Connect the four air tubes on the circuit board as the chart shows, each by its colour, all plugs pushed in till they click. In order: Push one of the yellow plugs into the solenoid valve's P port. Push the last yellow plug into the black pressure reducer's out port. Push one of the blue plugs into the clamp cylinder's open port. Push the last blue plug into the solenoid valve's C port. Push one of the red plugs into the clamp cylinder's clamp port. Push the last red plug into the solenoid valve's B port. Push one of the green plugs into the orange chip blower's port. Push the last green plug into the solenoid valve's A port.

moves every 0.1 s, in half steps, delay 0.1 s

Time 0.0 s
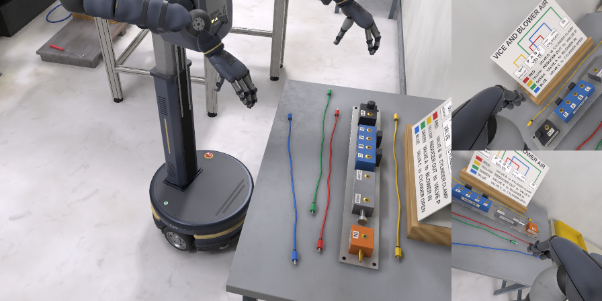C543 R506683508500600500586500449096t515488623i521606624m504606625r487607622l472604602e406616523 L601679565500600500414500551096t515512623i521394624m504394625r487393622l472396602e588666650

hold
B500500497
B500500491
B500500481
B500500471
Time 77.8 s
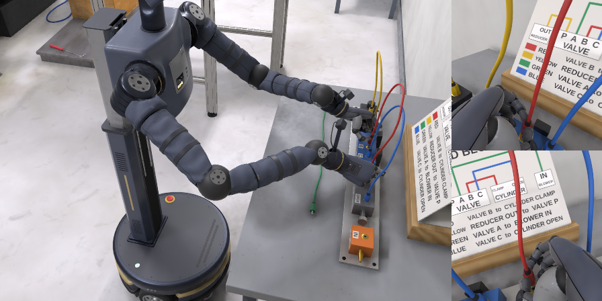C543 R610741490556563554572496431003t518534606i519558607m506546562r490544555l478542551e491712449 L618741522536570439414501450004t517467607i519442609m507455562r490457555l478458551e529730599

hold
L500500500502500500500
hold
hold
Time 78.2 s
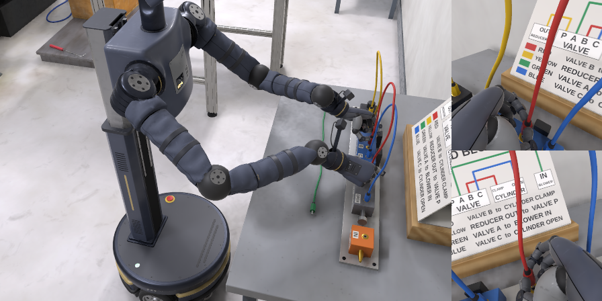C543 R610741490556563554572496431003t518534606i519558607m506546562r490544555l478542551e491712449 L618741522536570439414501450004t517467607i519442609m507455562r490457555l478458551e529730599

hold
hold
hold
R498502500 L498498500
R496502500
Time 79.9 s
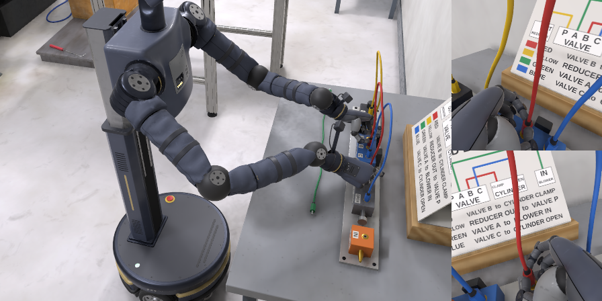C543 R610744491556564553572494431003t518534606i521558607m506546562r490544555l478542551e491714450 L617743522537570439414502450003t518467607i520442609m507455562r490457555l478458551e528731599

R500504498t501516492i500484490 Lt501490494i503512493
Ri502484490 Lt501488493i503514492
Rt502516491 Lt500489494i501513492
Lt500493496i499509495
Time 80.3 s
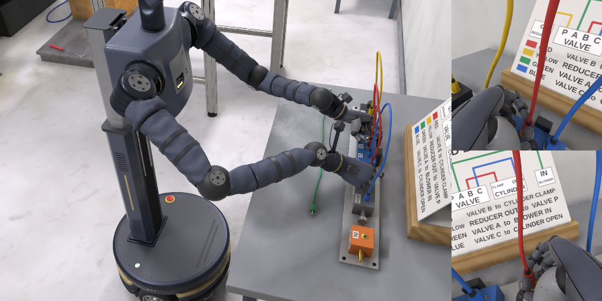C543 R610744490556564553572494431003t518534606i519558607m506546562r490544555l478542551e491714450 L617743522537570439414502450003t518467607i519442609m507455562r490457555l478458551e528731599

Lt501491495i502512493
Lt501493496i501510494
Lt501492495
Lt501490494i503513492
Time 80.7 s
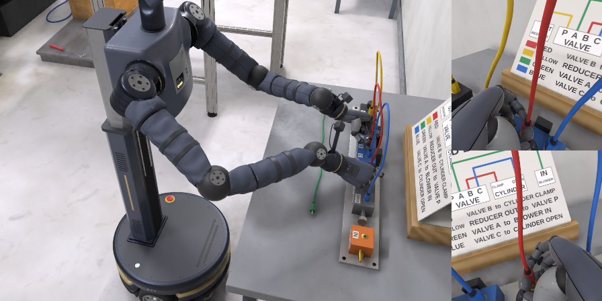C543 R610744490556564553572494431003t518534606i519558607m506546562r490544555l478542551e491714450 L617743522537570439414502450003t518467607i518442609m507455562r490457555l478458551e528731599

Lt501491495i502512493
Lt500493496i501510494
hold
hold
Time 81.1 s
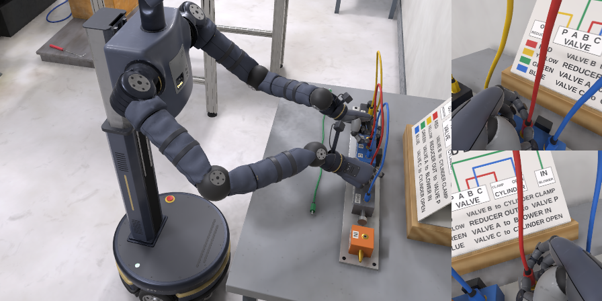C543 R610744490556564553572494431003t518534606i519558607m506546562r490544555l478542551e491714450 L617743522537570439414502450003t519467606i520442609m507455562r490457555l478458551e528731599

hold
R498506500 L500502500
R498510500 L500506500
R498514500500500502500 L500510500
R498518500498500504500 L500514500t500491495i501512493
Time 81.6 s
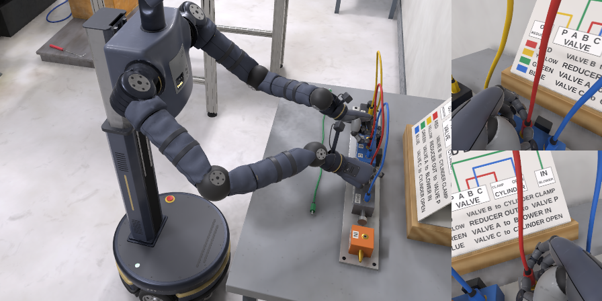C543 R610744490556563553572494431003t518534606i519559607m506546562r490544555l478542551e491714450 L617743522537570439414502450003t518467606i519442609m507455562r490457555l478458551e528731599

R500520500496500506500 L500518500t501489494i502513492
R498522498494500508500 L500522498t501487493i503515491
R496526498492500508500 L500524498t501485492i504517490
R498530500492500508500 L500528498t500484491i504518489
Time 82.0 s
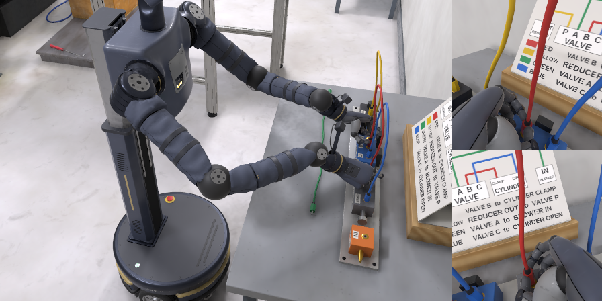C543 R609745490554567551572494431003t519535605i519559608m506546562r490544555l478542551e492713451 L617745522538569439414503450004t520467606i518442608m507455562r490457555l478458551e527731599

R498532500494502510500e506496504 L500532498502500504500t500483490i504519488
R498534498496502510500t499514494i503483489 L500532498
R498534498 L500530498
R498530498t500515492 L500528498
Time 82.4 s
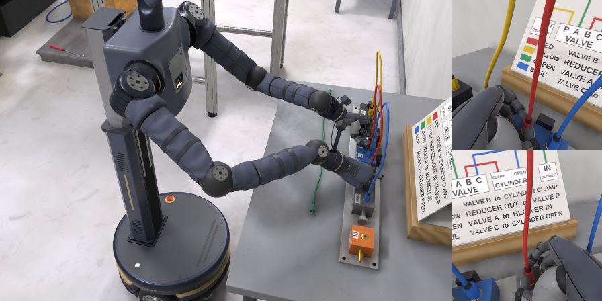C543 R609747490552571548572494431002t520536604i518560608m506546562r490544555l478542550e493711451 L617746522538570439414503450003t521467606i519442608m507455562r490457555l478458551e527732599

R498528498500500504500 L500522498
R498522498 L500516498
R498514498 L500508498
R498506498 L500500498
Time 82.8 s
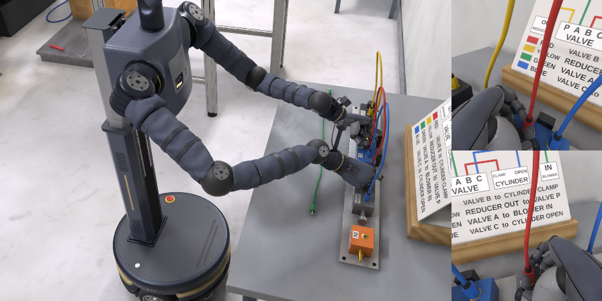C543 R609747490551572548573494431002t520536604i518560608m506546562r490544555l478542550e494711451 L617747522537570439414502450003t521467606i519442608m507455562r490457555l478458551e527732599

R500502498 L500496498
R500500498 L500494498
R498498498 Lt498485491i504517488
L500494498t498488493i503515490
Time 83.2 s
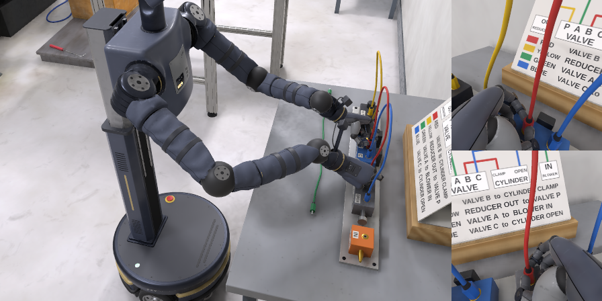C543 R609747490550572548572495431002t520535604i518560608m506546562r490544556l478542550e494711451 L617747522537571440414502450003t520467606i518442609m507455562r490457555l478458551e527732599

Lt499486492i504517489
Lt499484490i504518487
Lt499483490i504519487
Li504519486
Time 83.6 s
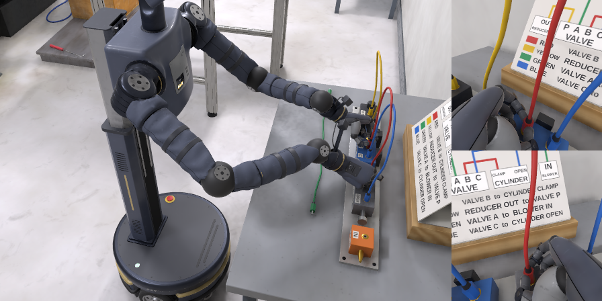C543 R609747490550572548572495431002t520536605i518560608m506546562r490544556l478542550e493711451 L617746522537571439414502450003t519467607i518442609m507455562r490457555l478458551e527732599

Lt500483490
hold
hold
hold
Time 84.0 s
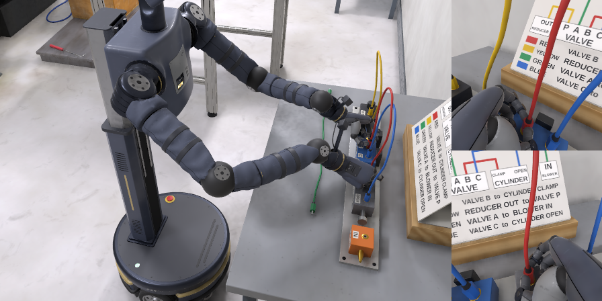C543 R609747490550572548572495431002t520536605i518560608m506546562r490544556l478542550e494711451 L617746522537571439414502450003t518467606i519442609m507455562r490457555l478458551e527732599

hold
hold
L500496500t501486492i503516489
L500492498t500495497i501507496
L500490496t500501500i500499500
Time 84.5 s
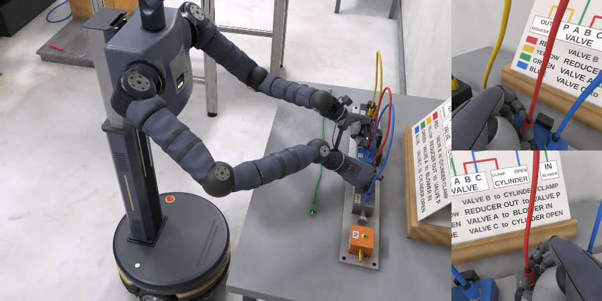C543 R609747490550572548572495431002t520536605i518560608m506546562r490544556l478542550e494711451 L617746522537571439414502450003t517467607i518442609m507455562r490457555l478458551e527732599

L500490496t500502500i500498500
L500492498t501504501i500497500
Lt501505500i500496499
Lt500505500i500494499m500501505r500501502l500501501
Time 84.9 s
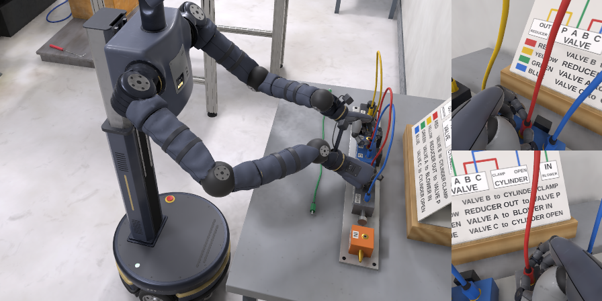C543 R609747490550572548572495431002t520536605i518560608m506546562r490544556l478542550e494711451 L618744521537570439414502450009t518471607i518439609m507455562r490457555l478458551e528731598

Lt499501499i499495499m500501506r500502506l501502505
Lm500500506r500502504l500501504
Lt500499500i499500500m500500506r500502506l500501503
Lm500500505r500501505l501502503
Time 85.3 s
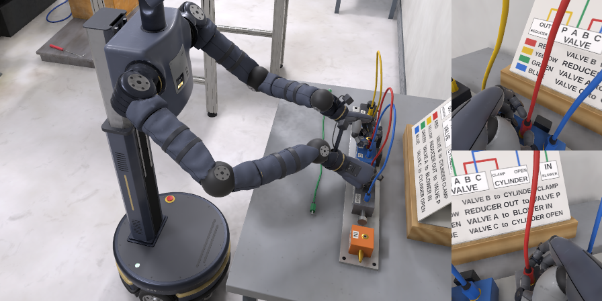C543 R609747490550572548572495431002t520536605i518560608m506546562r490544556l478542550e494711451 L618745521537571439414502450012t517472606i517434608m507456569r490459561l478460555e528731598

L498500500i500501500m500501505l501502503
hold
L498500498r500500502l500500501
Ll500499501
hold
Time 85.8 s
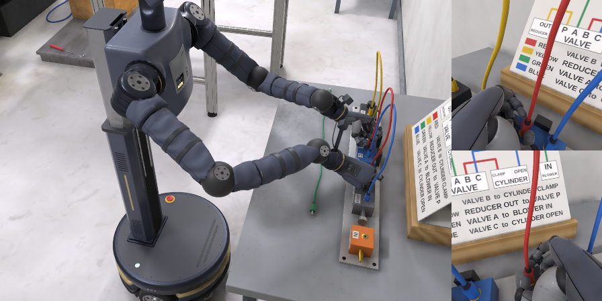C543 R609747490550572548572495431002t520536605i518560608m506546562r490544556l478542550e494711451 L617745521537571439414502450011t517472607i517435608m507457574r490460565l479462558e528731598

Lt500495500i501506500l500499501
hold
Li501506500
Lt500498500i501506500
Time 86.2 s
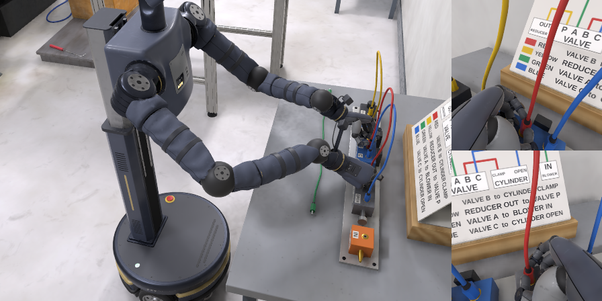C543 R609747490550572548572495431002t520536605i518560608m506546562r490544556l478542550e494711451 L617745521537571439414502450005t517468607i518439608m507457574r490460566l478461559e528731598

Li500500499
Lt500500498i500504497
Lt501492495i502510494m500500497r500500497l501500498
Lt502485491i503516490
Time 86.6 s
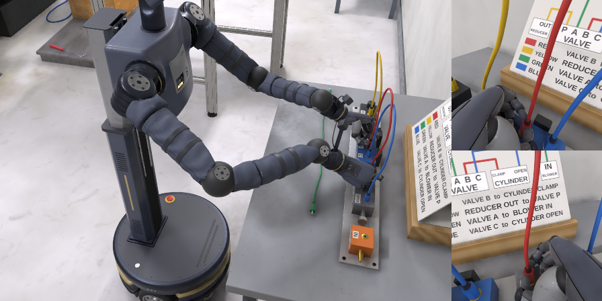C543 R609747490550572548572495431002t520536605i518560608m506546562r490544556l478542550e494711451 L617745521537571439414502450003t517468606i518441607m507457574r490460566l478461559e528731598

Lt502484491i503516490m500500497r500500497l501499497
Lt502482490i503518489m500500497r500500497
Lm500500497r500500497l501500498
Lm500500497r500500497l500500498
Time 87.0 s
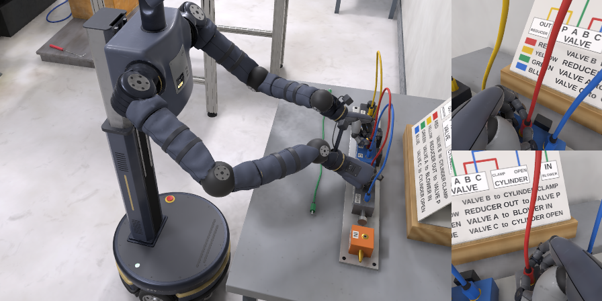C543 R609747490550572548572495431002t520536605i518560608m506546562r490544556l478542550e494711451 L617745521537571439414502450003t517467606i519441608m507457570r490460562l479460556e528731598

Lm500500497r500500497l500500498
hold
Lm500500497r500499497l500499498
hold
Lm500500497l500499498
hold
Lm500499498r500499499l500499499
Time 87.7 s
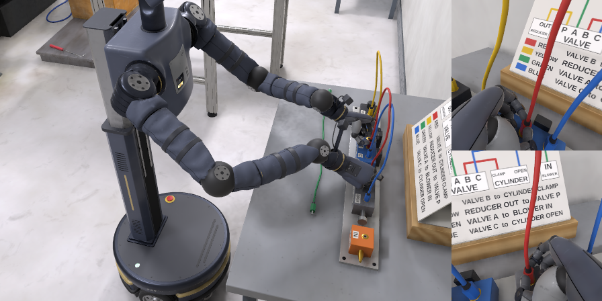C543 R609747490550572548572495431002t520536605i518560608m506546562r490544556l478542550e494711451 L617745521537571439414502450003t517467606i518441608m507456563r490459557l478459552e528731598

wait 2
L498502500m500499500r499499499
L498506500
L498514500
L498522500
L498530500e496504502
